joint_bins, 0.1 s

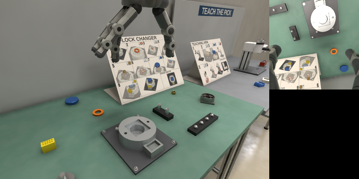R joints -1 24 9 97 -23 69 -97, 604 78 257, 0 0 -100, 2 100 0, 143, tips 0 -85 177, 30 124 157, 0 81 179, -30 124 157. Torso joints 782. Base. Camera 232 264 337, 83 -35 -43, -39 -92 1

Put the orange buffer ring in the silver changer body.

124 136 127 123 128 125 136 212 128 130 128 128 128 128 128 124 128 128 128 128 128 128 128 128
